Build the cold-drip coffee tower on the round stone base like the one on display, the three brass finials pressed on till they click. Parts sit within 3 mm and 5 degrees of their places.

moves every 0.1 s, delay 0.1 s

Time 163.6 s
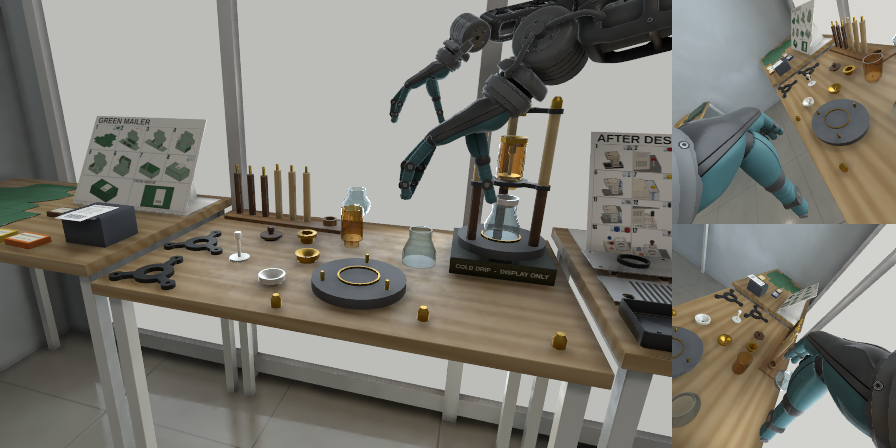C518 R558521517500600500405500530096t515488623i521606624m504606625r487607622e668447521 L548539398500600500595500470096t515512623i521394624m504394625r487393622e634462332

hold
Le504502504
Le511505511
Le516507516
L500500500e515506517
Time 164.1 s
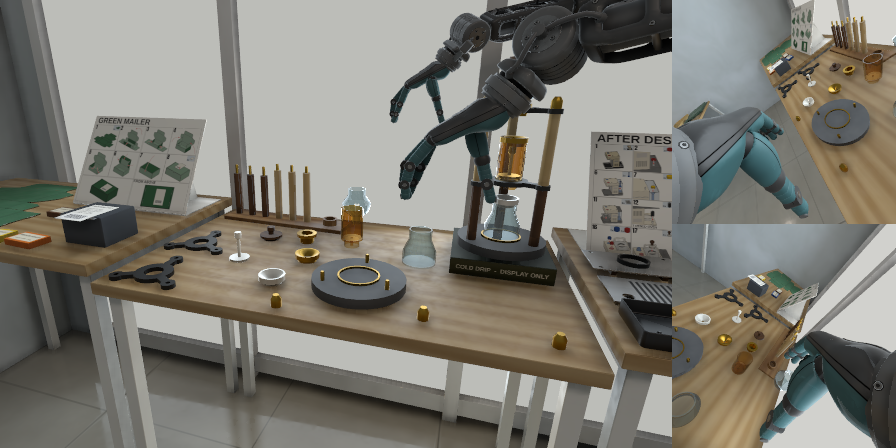C518 R558521517500600500405500530096t515488623i521606624m504606625r487607622e668447521 L548539398500600500595500470096t515512623i521394624m504394625r487393622e636463334

Le509503511
hold
hold
hold
hold
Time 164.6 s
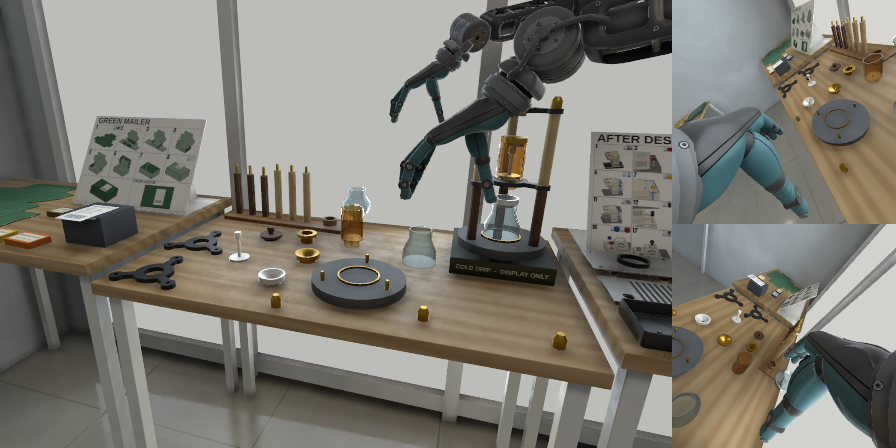C518 R558521517500600500405500530096t515488623i521606624m504606625r487607622e668446521 L548539398500600500595500470096t515512623i521394624m504394625r487393622e640464338

B501500502
B502500506
B503500511
B505500515
B507500520
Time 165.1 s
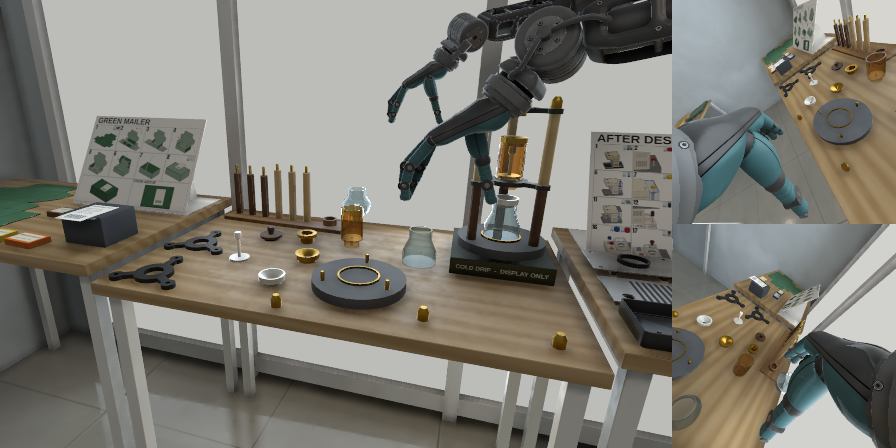C518 R556521515500600500404500529096t515488623i521606624m504606625r487607622e665446521 L548539396500600500596500471096t515512623i521394624m504394625r487393622e641464338

B509500525
B511499531
B513499535
B516499539
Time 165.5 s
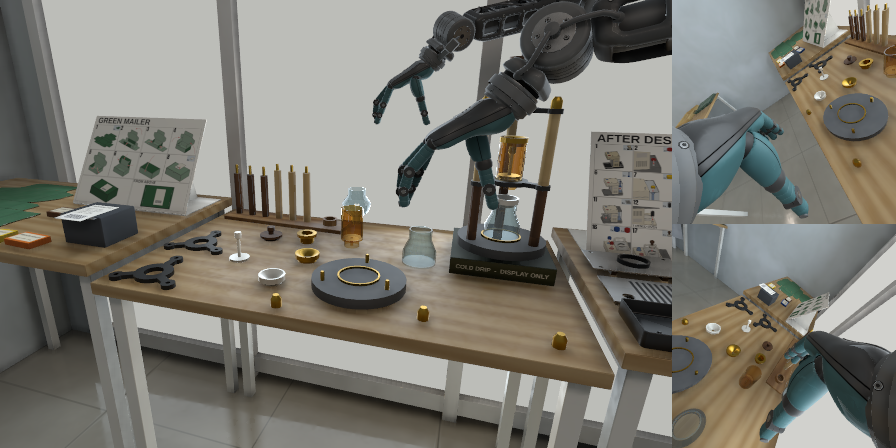C518 R545521507500600500402500522096t515488623i521606624m504606625r487607622e654446520 L545539388500600499598500478096t515512623i521394624m504394625r487393622e643464336

B519498543
B521497548
B524496552
B527494556
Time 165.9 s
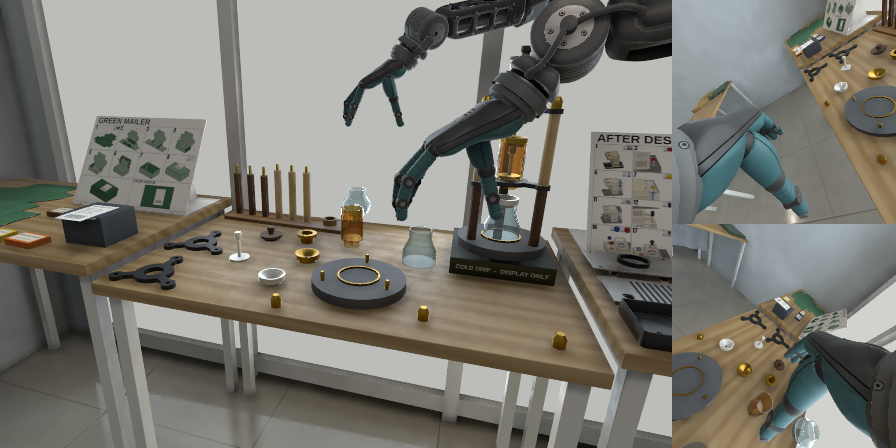C518 R526521492500600500400500509096t515488623i521606624m504606625r487607622e632446519 L542539374500600500600500491096t515512623i521394624m504394625r487393622e645464335

B531492560
B534490563
B537487566
B539483569
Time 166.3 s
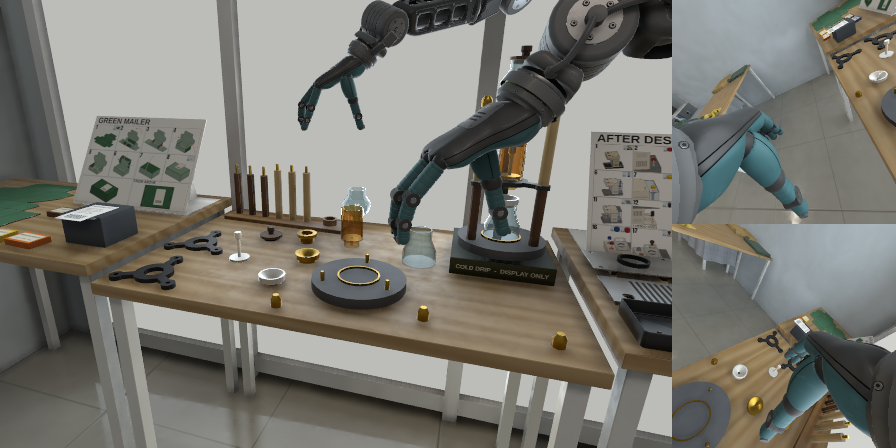C518 R502521469500600500400500491096t515488623i521606624m504606625r487607622e601446515 L538539356500600500600500509096t515512623i521394624m504394625r487393622e646464336

B542480573
B544476575
B546472578
B547468580
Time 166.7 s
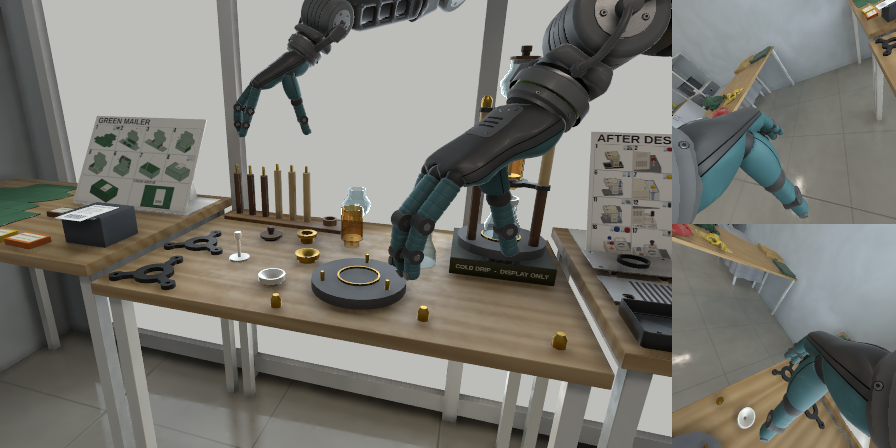C518 R475521441500600500405500470096t515488623i521606624m504606625r487607622e563446508 L535539338500600500595500530096t515512623i521394624m504394625r487393622e645464342

B547462582
B547457583
B547453585
B545449586
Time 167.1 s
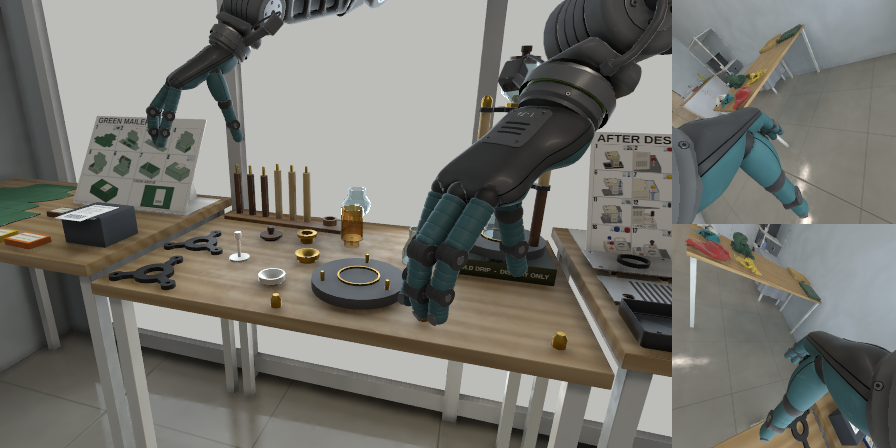C518 R451522410500600501415501448096t515488623i521606624m504606625r487607622e520446495 L534539325500600500585500552096t515512623i521394624m504394625r487393622e640464355

B543445587
B539441587
B535438588
B532436588
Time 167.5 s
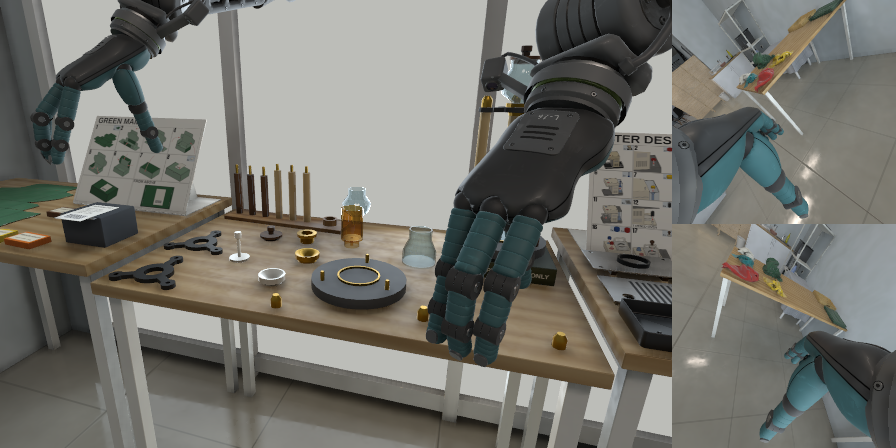C518 R433521378500600501431500428096t515488623i521606624m504606625r487607622e478446478 L535539316500600500569500572096t515512623i521394624m504394625r487393622e630464374

B528434588
B522433587
B517433586
B513435585
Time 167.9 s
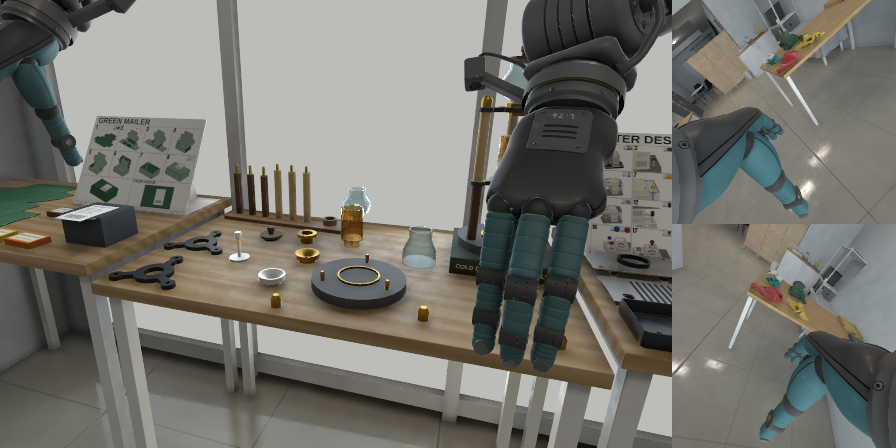C518 R425521350500600501452500412096t515488623i521606624m504606625r487607622e442446459 L539539318500600500548500588096t515512623i521394624m504394625r487393622e616464397

B509436584
B504438582
B500441580
B497445578
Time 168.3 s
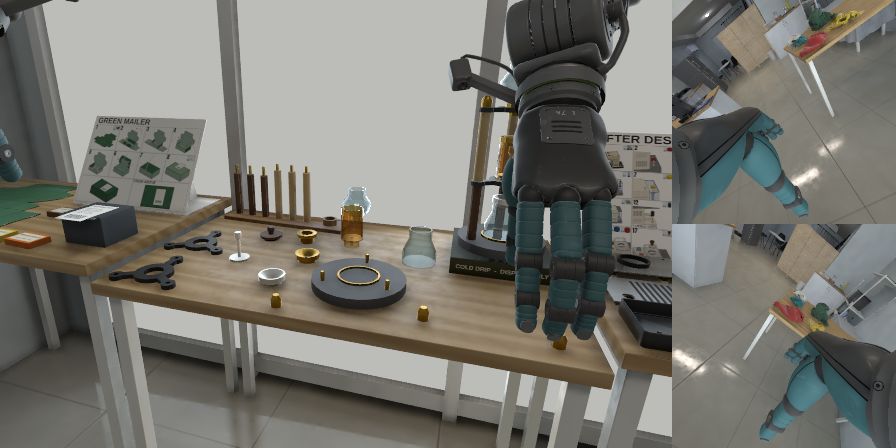C518 R427521330500600501476500403096t515488623i521606624m504606625r487607622e416446439 L546539327500600500524500597096t515512623i521394624m504394625r487393622e600464423

B494449576
B491453574
B490457571
B489462568
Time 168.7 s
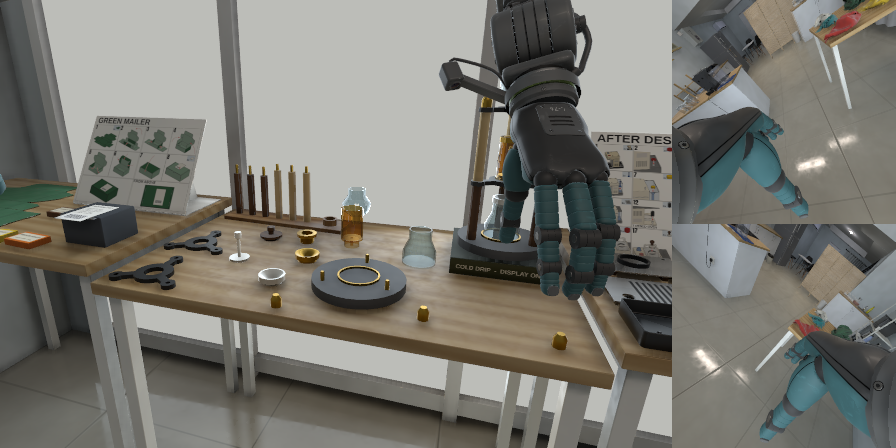C518 R437521317500600500499500400096t515488623i521606624m504606625r487607622e402446421 L553539342500600500501500600096t515512623i521394624m504394625r487393622e584464447

B487466564
B487470560
B488473557
B488477553
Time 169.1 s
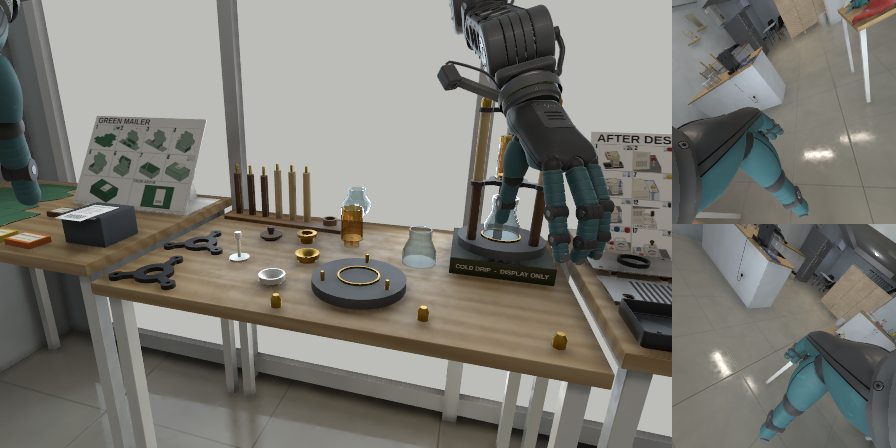C518 R451522312499600500518501402096t515488623i521606624m504606625r487607622e397446406 L561539358500600500482500598096t515512623i521394624m504394625r487393622e571464468

B488480549
B489483545
B491486541
B492489536
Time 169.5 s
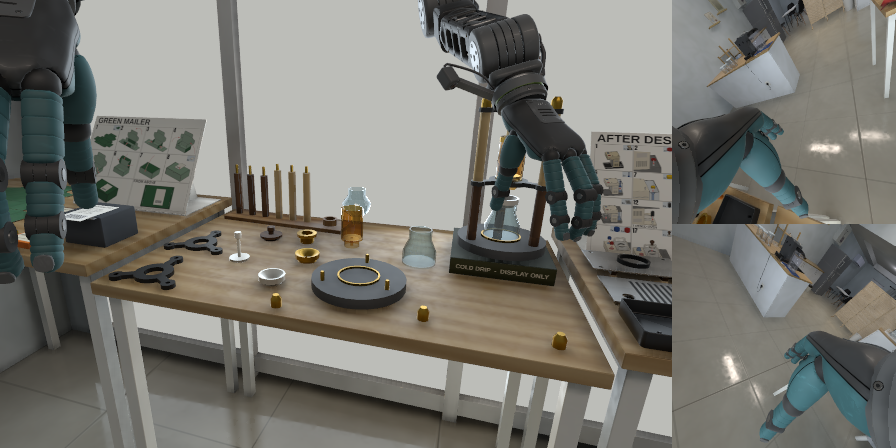C518 R465521311499600500533500405096t515488623i521606624m504606625r487607622e397446396 L567539373500600500467500595096t515512623i521394624m504394625r487393622e560464483

B492491531
B494492527
B495494522
B496496517
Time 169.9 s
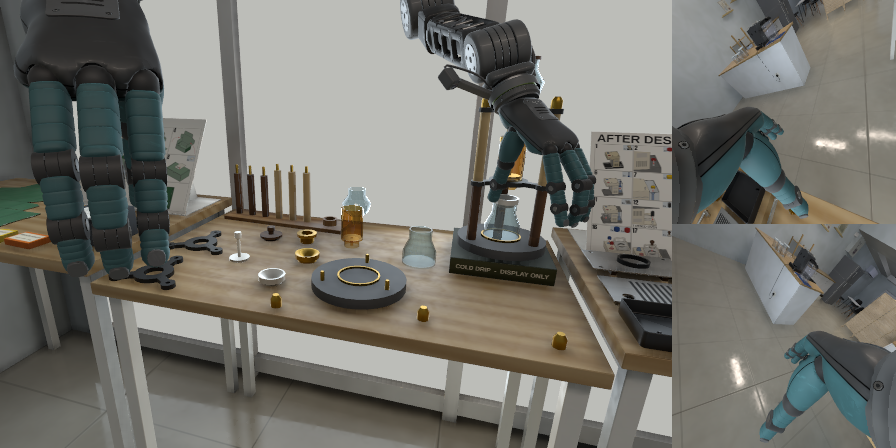C518 R476522312499600500542500409096t515488623i521606624m504606625r487607622e400446390 L571539384500600500458500591096t515512623i521394624m504394625r487393622e553464492

B497497513
B498498508
hold
hold
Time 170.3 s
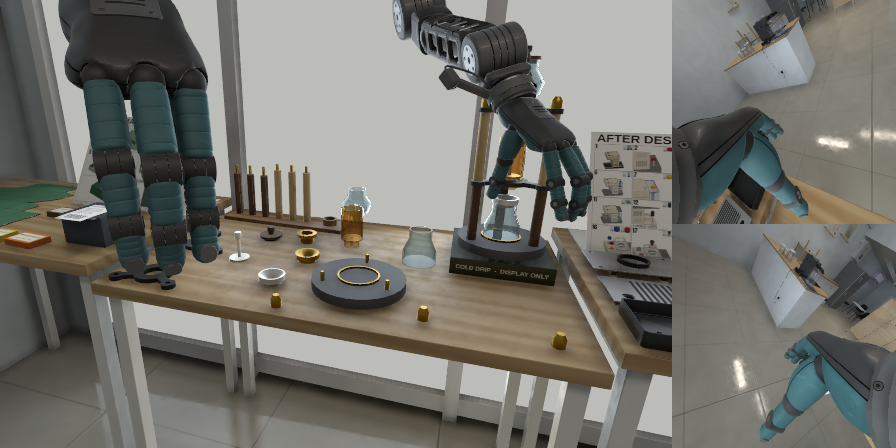C518 R481521312500600500545500411096t515488623i521606624m504606625r487607622e401446388 L573539388500600500455500589096t515512623i521394624m504394625r487393622e551464496

hold
hold
R500501500 L500501500
R500505500e500505500 L500505500e500505500
R500513500e500513500 L500513500e500513500
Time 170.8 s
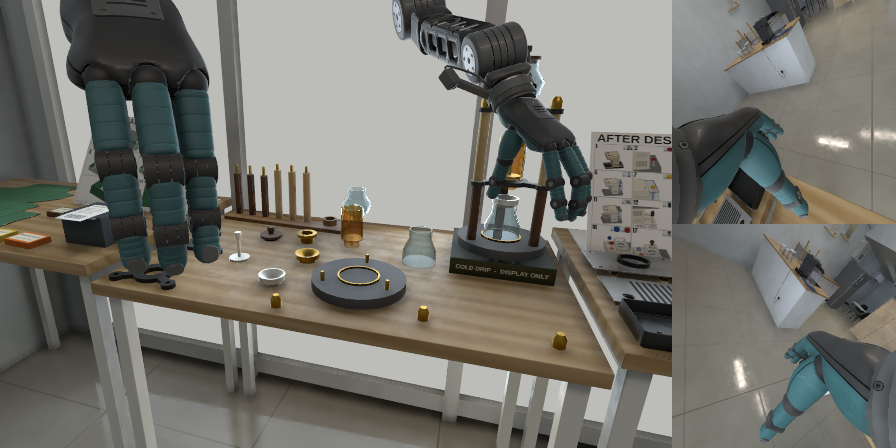C518 R481522312500600500545500411096t515488623i521606624m504606625r487607622e401446388 L573539388500600500455500589096t515512623i521394624m504394625r487393622e551464496

R500521500e501520500 L500521500e500520500
R500526500e502523501 L500525500e499522499
R500525500e502522501 L500525500e499522499
R500522500e500521500 L500523500e500521499
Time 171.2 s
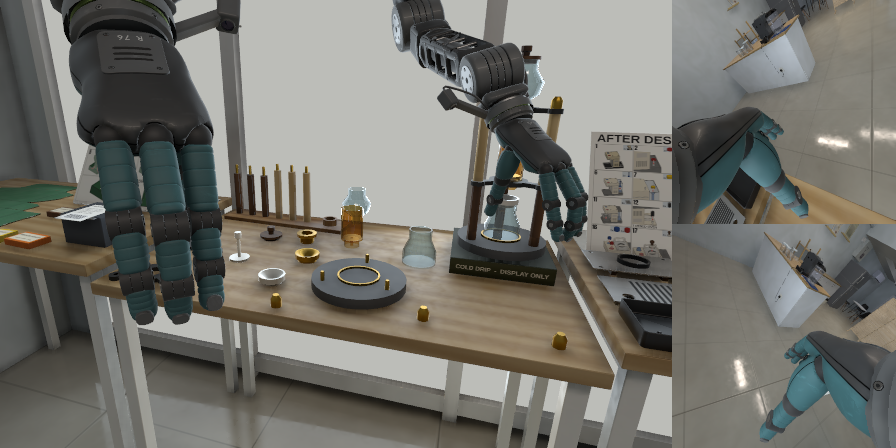C518 R481530312500600500545500411096t515488623i521606624m504606625r487607622e402454388 L573547388500600500455500589096t515512623i521394624m504394625r487393622e550471496

R500521500e500521500 L500521500e500521500
R500520500e499521500 L500519500e500521501
R500517500e498520499 L500517500e501521502
R500510500e497515499 L500511500e501516502
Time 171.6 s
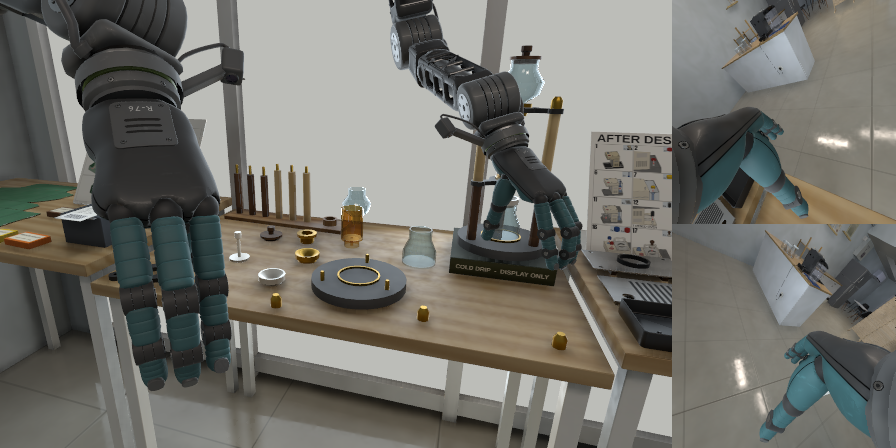C518 R481539312500600500545500411096t515488623i521606624m504606625r487607622e402463388 L573557388500600500455500589096t515512623i521394624m504394625r487393622e550481495

L500503500
hold
hold
hold
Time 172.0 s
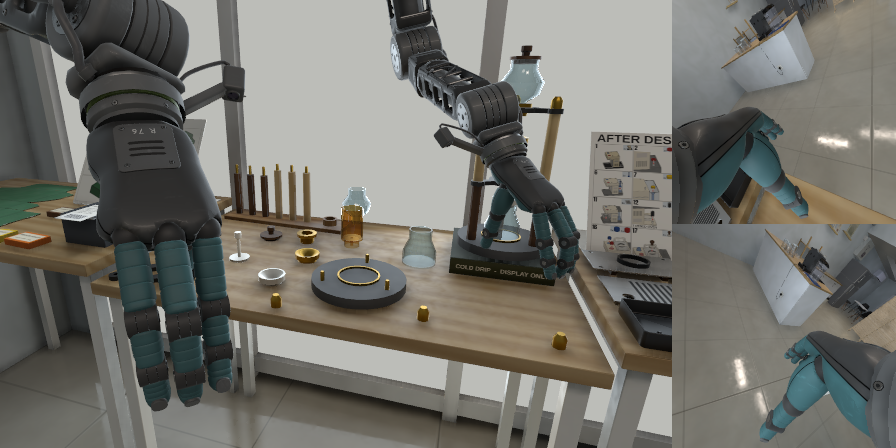C518 R481542312500600500545500411096t515488623i521606624m504606625r487607622e401467388 L573559388500600500455500589096t515512623i521394624m504394625r487393622e551485496

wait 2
Li501500500r500508501
Li502500500m501500500r500538496
Lm502500500r502563471
Li502500500r502553450
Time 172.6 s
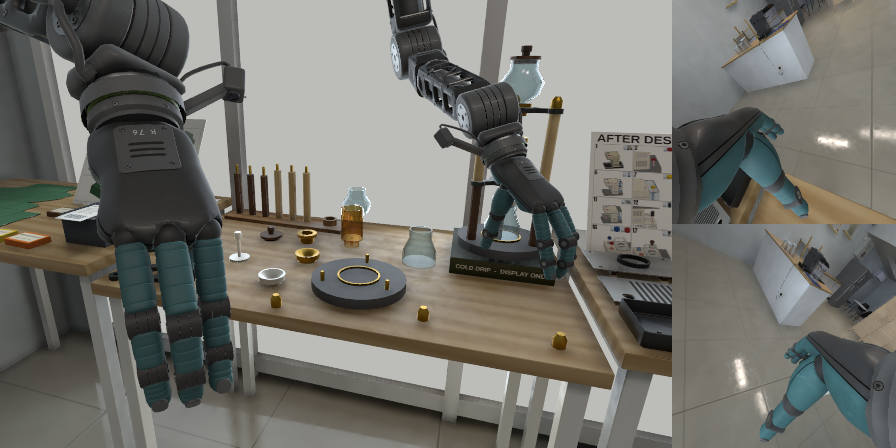C518 R481542312500600500545500411096t515488623i521606624m504606625r487607622e401467388 L573559388500600500455500589096t515512623i522395624m504394625r487408623e551485496

Lr503526455
Lr501504474
hold
Lr500499495
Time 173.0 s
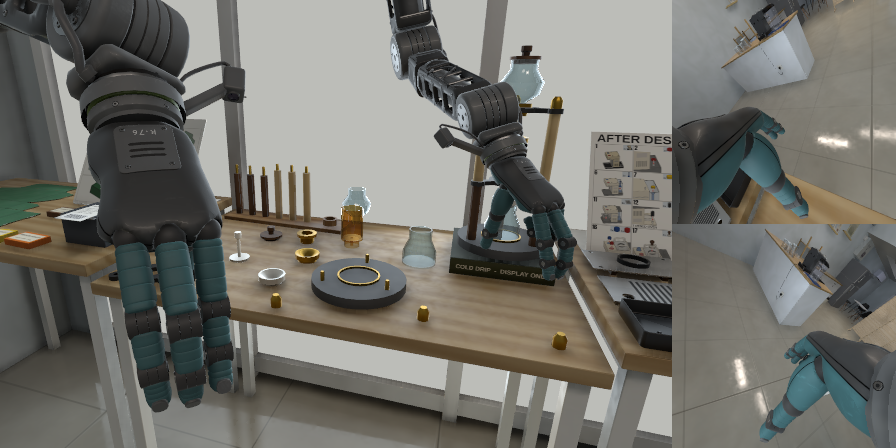C518 R481542312500600500545500411096t515488623i521606624m504606625r487607622e401467388 L573559388500600500455500589096t515512623i524395624m506394625r490461571e551485496

L500501504500498500500t500489501i500515501m500512500
L499501512500495500500t500488501r500500499
R499500500 L496501524500490500500t500486501i500512500m500512500
L494502536500486500500t500494501i499500500m500502500e481500529
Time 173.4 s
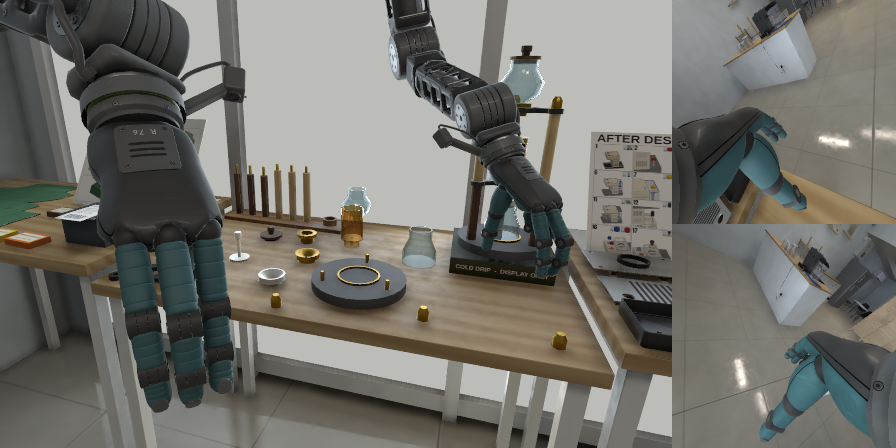C518 R481542312500600500545500411096t515488623i521606624m504606625r487607622e401467388 L573560390500600500452500588083t515503624i524407626m506403625r490460566e549485498

L492505547500481500500t501477500i499510500m500511499r500500498e479498537
L491507556500477499500t500495500i500503500m500503500r500500499e479494541
L489508560500475499500t501480498i500511500m500511499r500500498e481491542
R500500500 L489509561500473500500t499509499i501496499m500499500r500500501e479489538
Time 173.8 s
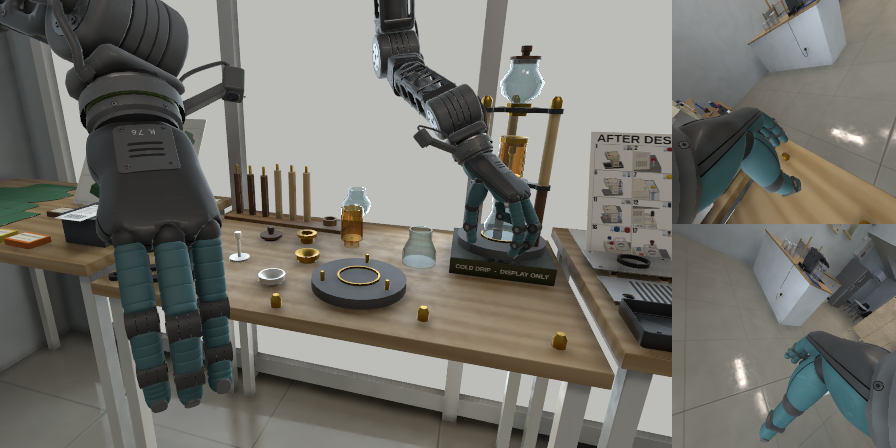C518 R481542312500600500545500411096t515488623i521606624m504606625r487607622e401467388 L570561409500600500430500571057t516486625i523415626m506413625r490460565e540484513

L489510561499472500500e480488534
L488511561500472499500i500494500e482487530
L488512561500473499500t500505500e484487527
L488512560500473500500e490486524
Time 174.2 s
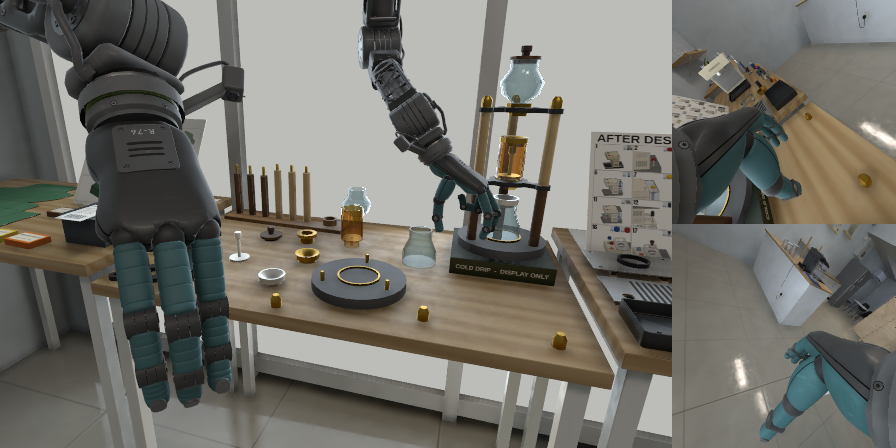C518 R481542312500600500545500411096t515488623i521606624m504606625r487607622e401467388 L565565436501600500408501538066t515493624i524412625m506412625r490460566e532479528

L488512560500473500500e489486522
L489512560500474499500e489486520
L489512557501477499500e493487519
L491510551501481500500e492488516
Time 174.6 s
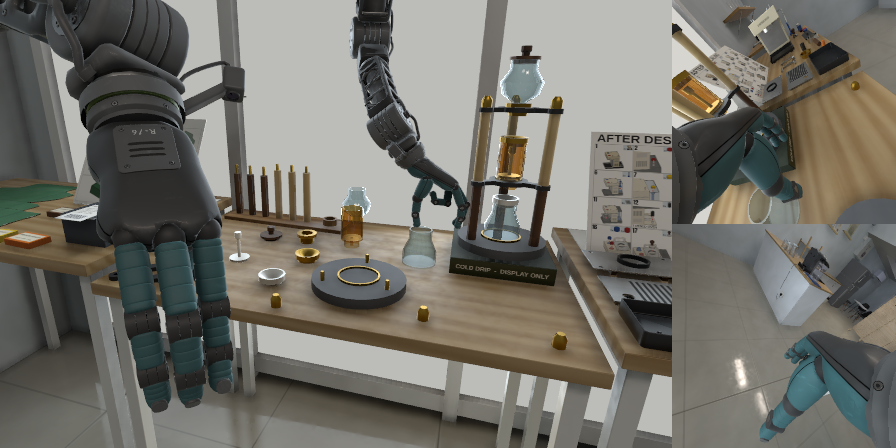C518 R481542312500600500545500411096t515488623i521606624m504606625r487607622e401467388 L560570462502600500400502500068t515495624i524411626m506412625r490460566e527473539

L493508540500486500500e490490512
L494507528500493500500
L497505516
L499502506500499500500
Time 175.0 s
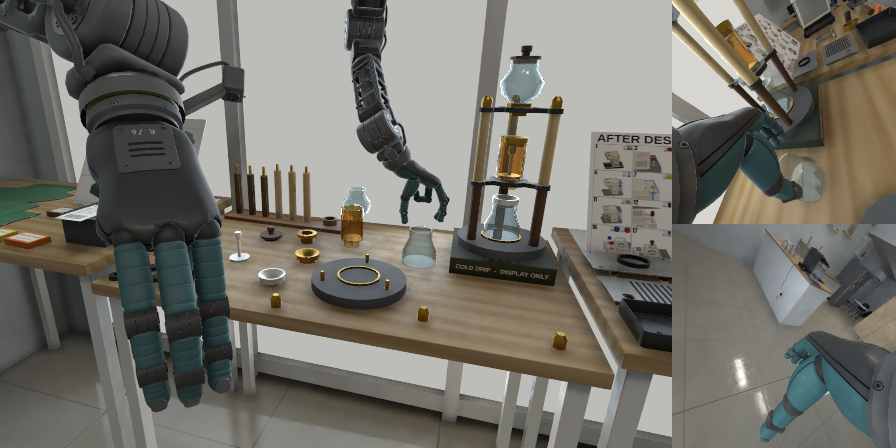C518 R481542312500600500545500411096t515488623i521606624m504606625r487607622e401467388 L557574480503600500402503479068t515495624i524411626m506412625r490460566e524468544

L500500501
hold
hold
L502507500
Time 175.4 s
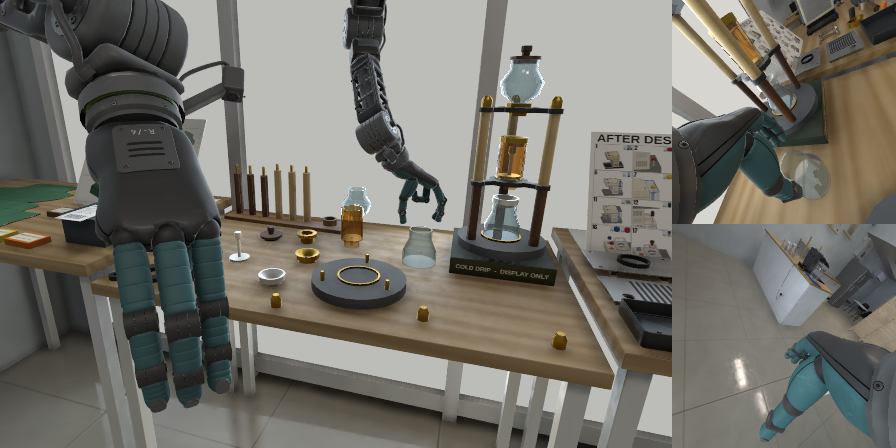C518 R481542312500600500545500411096t515488623i521606624m504606625r487607622e401467388 L557574482503600500402503478068t515495624i524412626m506412625r490460566e524467545

L504515500501500500500t500495500i500504500m500505500
L503518500
L501517500t500495500i500504500m500505500
L500513500t500496500i500505500m500505500
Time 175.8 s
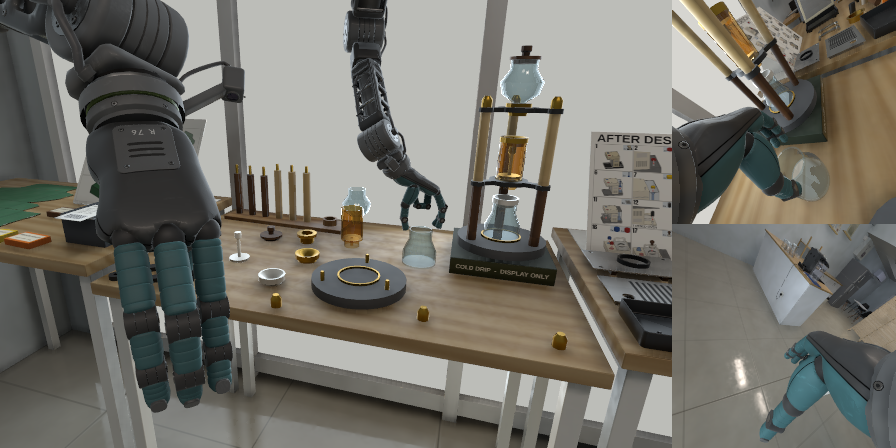C518 R481542312500600500545500411096t515488623i521606624m504606625r487607622e401467388 L558579482503600501402503478061t515491624i523414626m506416625r490460566e524470542

L500508500t500496500m500505500
L500504500t500496500i500505500m500505500
Lt500496500i500505500m501505500
Lt500501500i500505500m501501500
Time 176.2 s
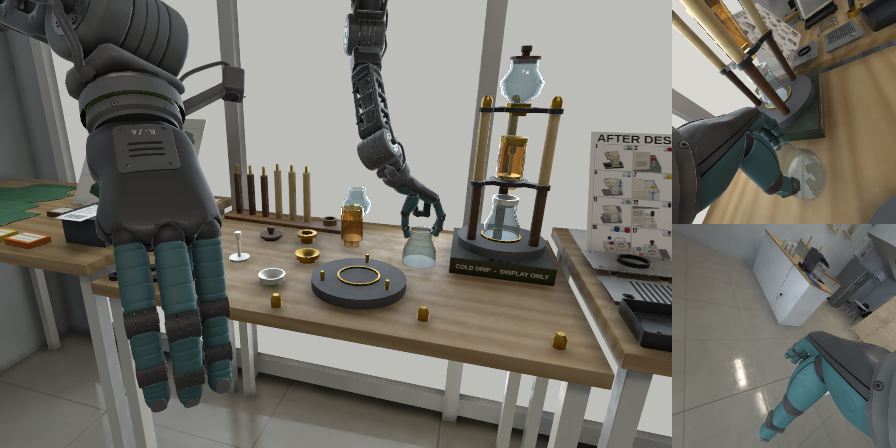C518 R481542312500600500545500411096t515488623i521606624m504606625r487607622e401467388 L558583482503600501402503478052t515487624i523420626m506421625r490460566e525471540

Li500505500m500499500
Lt500492499i500503499m500503499
Lt501482498i499505499m500507499r500500497
Lt502475496i499509499m500510498
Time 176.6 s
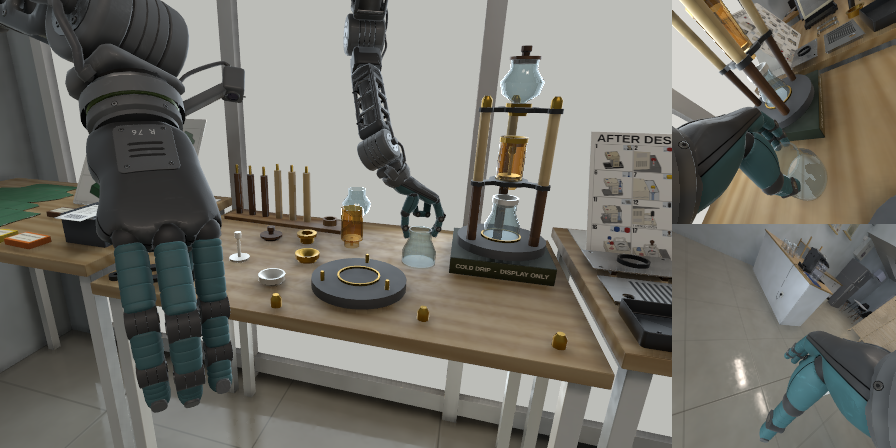C518 R481542312500600500545500411096t515488623i521606624m504606625r487607622e401467388 L558583482503600501402503478050t515488624i524423626m506422625r490460566e525471540

L500499500500501500500t502478497i499510499r500500497
L499493498500502500500t502478496i499512498m499512497r500500497
L497487493500504500500
L491483482500509500500r500500497
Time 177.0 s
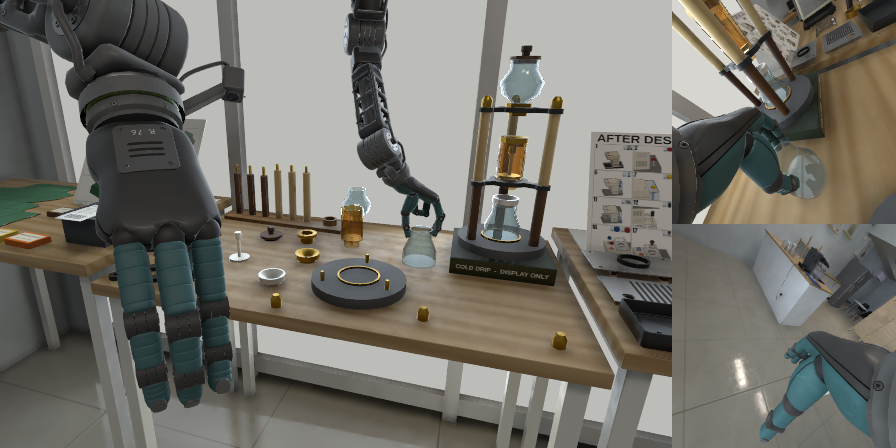C518 R481542312500600500545500411096t515488623i521606624m504606625r487607622e401467388 L558582482503600501402503480047t515485624i524423626m506423625r490460562e525471540

L483481470500515500500e505499503
L473479460500521500500r500499497e507501500
L465479455499526500500
L456485457499528500500
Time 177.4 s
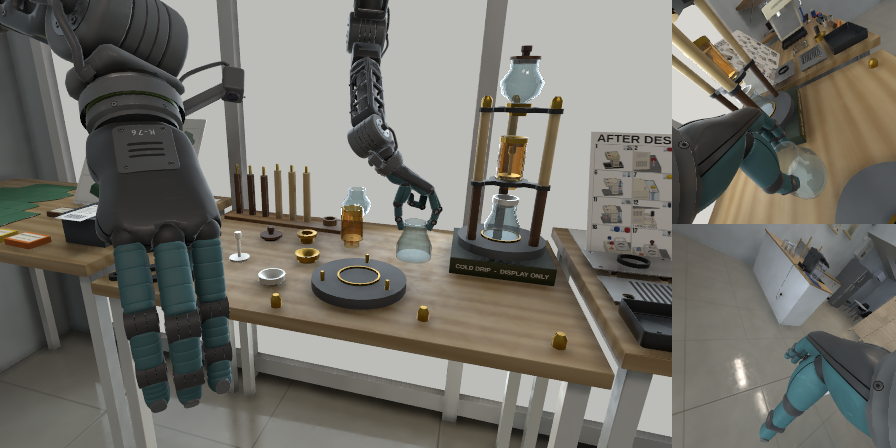C518 R481542312500600500545500411096t515488623i521606624m504606625r487607622e401467388 L551575470503600501400503501047t515485625i524423625m506423625r490459559e526470541

L451492462500528500500r500499498
L450498469500525500500
L454503476499521500500e500508488
L466506485499516501500
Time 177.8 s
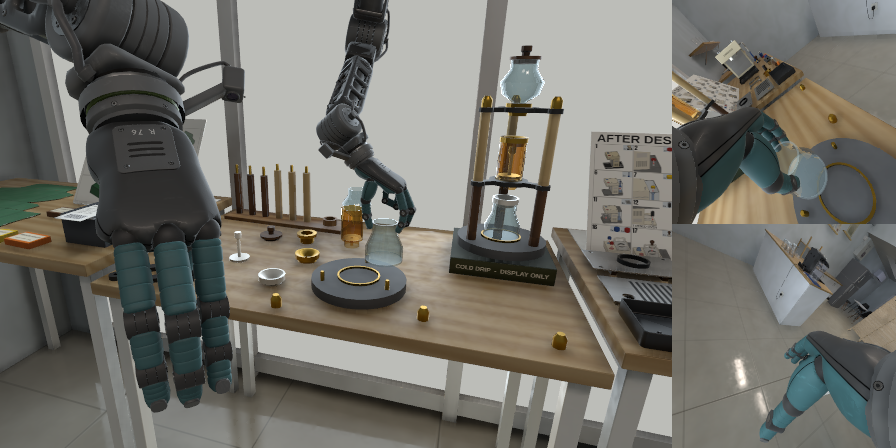C518 R481542312500600500545500411096t515488623i521606624m504606625r487607622e401467388 L531571454503600500408503540047t515485625i524423625m506423625r490458556e526473538

L478506491500510501500
L489504496500505501500
Lt500478495r500499500
hold
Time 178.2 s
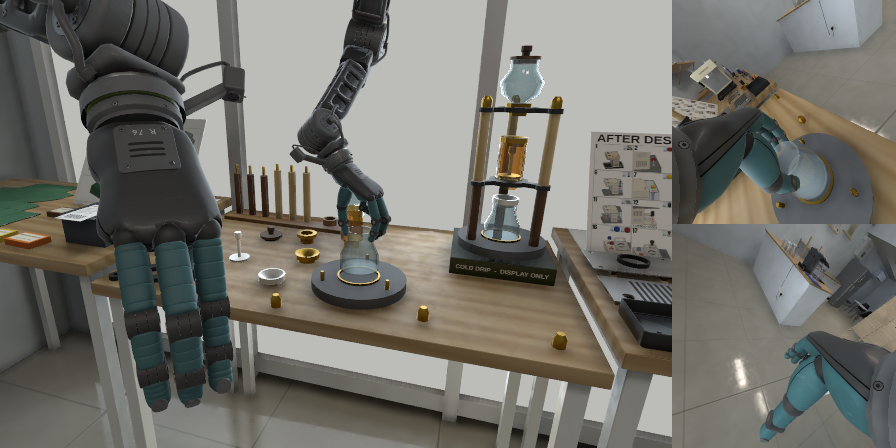C518 R481542312500600500545500411096t515488623i521606624m504606625r487607622e401467388 L520573449502600499416502555047t516485625i524423625m506423625r490458556e526475535

hold
L501502500501500499500
L502505500502500499500
L501506500e502503494
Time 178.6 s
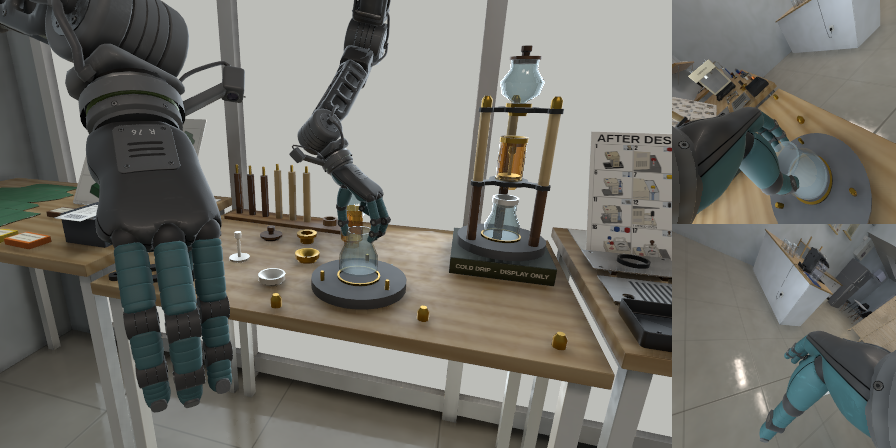C518 R481542312500600500545500411096t515488623i521606624m504606625r487607622e401467388 L520573449503600499416503555047t514485624i524423625m506423625r490457556e526475534

L500506500e506503495
Le505503496
hold
hold
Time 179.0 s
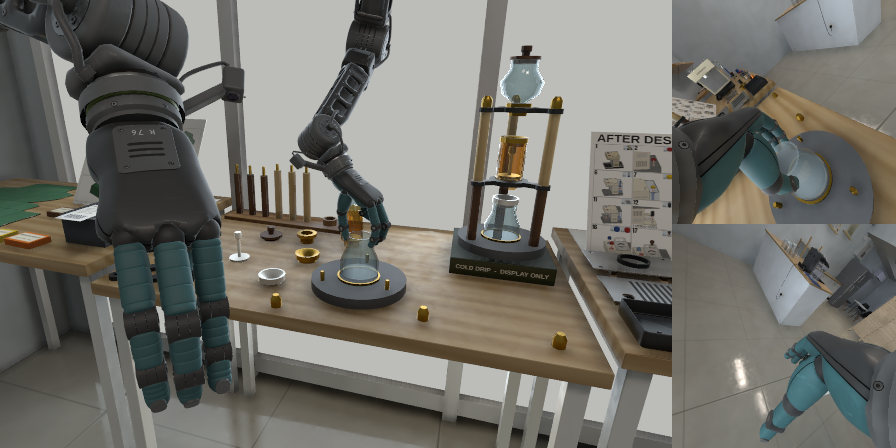C518 R481542312500600500545500411096t515488623i521606624m504606625r487607622e401467388 L520576449503600500416502555047t514485624i524423625m506423625r490457556e527476532

hold
L499500500
L499501500500500499500
L499503500
L499504500
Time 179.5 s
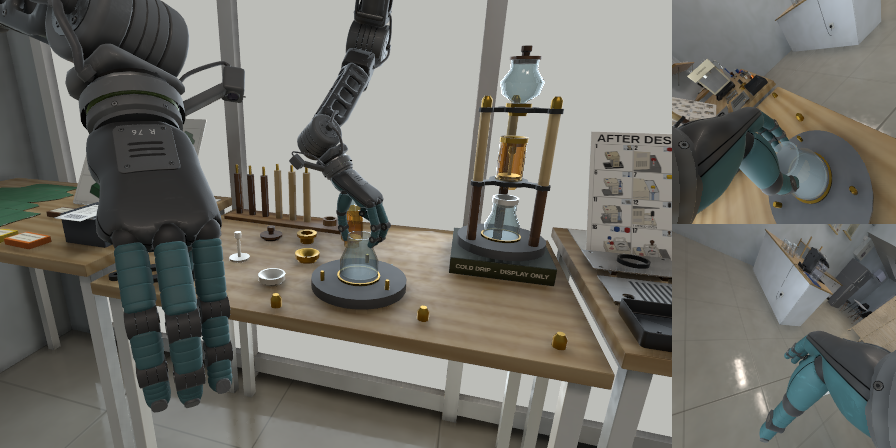C518 R481542312500600500545500411096t515488623i521606624m504606625r487607622e401467388 L520576449503600500416503555047t514485624i524423625m506423625r490457556e527476532

L500504500
L500503500
hold
hold
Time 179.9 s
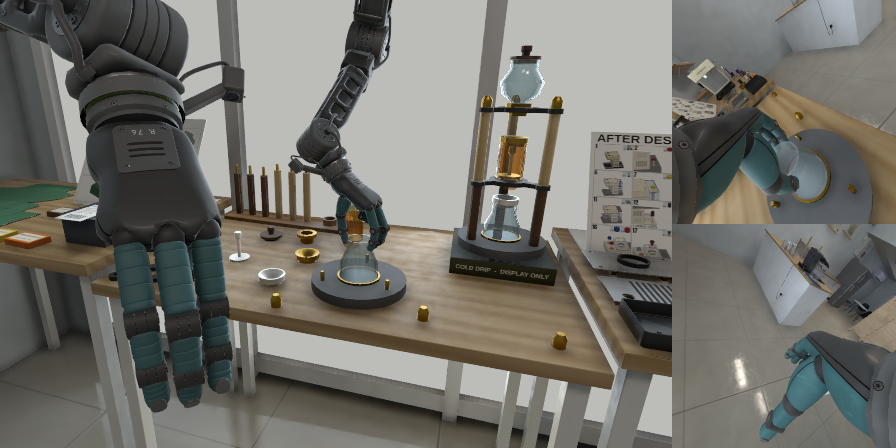C518 R481542312500600500545500411096t515488623i521606624m504606625r487607622e401467388 L520578449504600500416503555047t514485624i524423625m506423625r490457556e527477531

L500500499499500500500
L501501499t502483498i499509499m500509498
Lt501494500i500503500m500503500
Lt500501500i500499500m500499500
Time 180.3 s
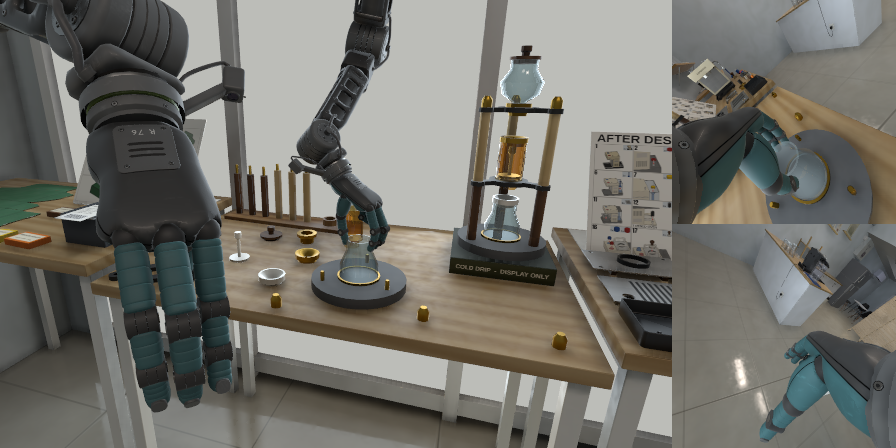C518 R481542312500600500545500411096t515488623i521606624m504606625r487607622e401467388 L520578449504600499416503555047t514486624i524423625m506423625r490457556e527477531

Lt500503500i500497500m500497500
Lt500504500i500495500m500495500
Lt500508500i500491500m500491500r500502504
Lt501505500i500493500r500501505
Lm500496500r500501505
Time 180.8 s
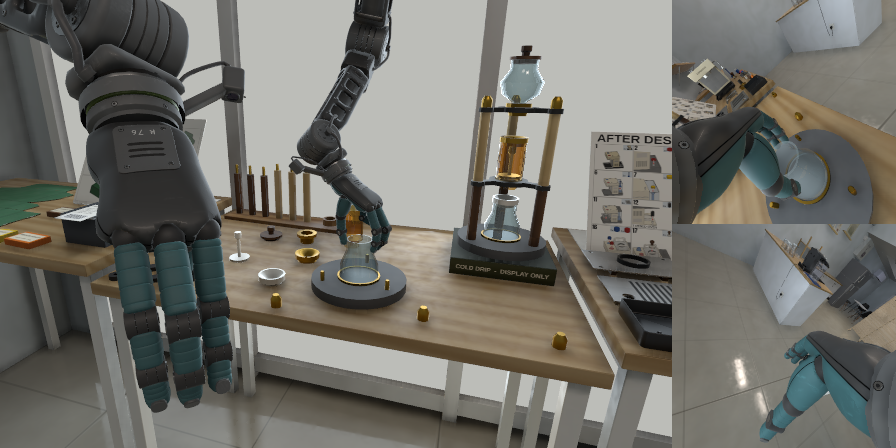C518 R481542312500600500545500411096t515488623i521606624m504606625r487607622e401467388 L520578449504600500416503555062t514493624i524415626m506415625r490458558e527477531

L500499500r500501506
L500494500
L500488500t500503500i500496500m500496500r500501504
L499484501500501500500
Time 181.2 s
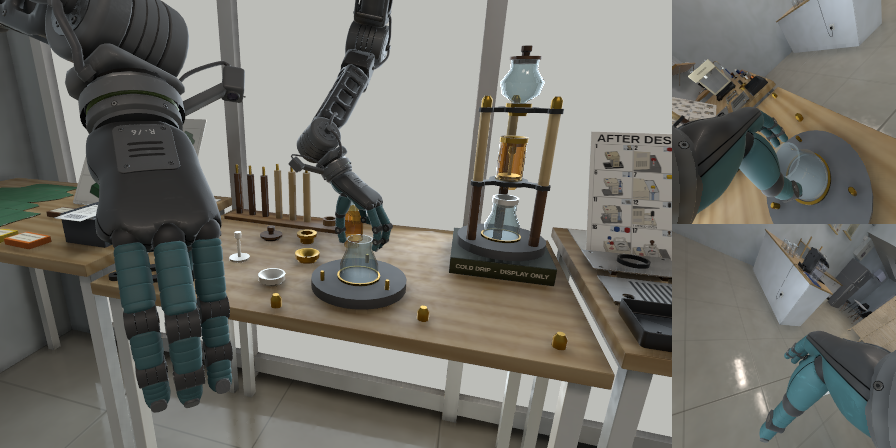C518 R481542312500600500545500411096t515488623i521606624m504606625r487607622e401467388 L520576449504600499416503555066t515494624i524413626m506413625r490460565e527477531

L497483501500502500500
L486484500500507500500
L474487500500513500500
L460496503500518500500
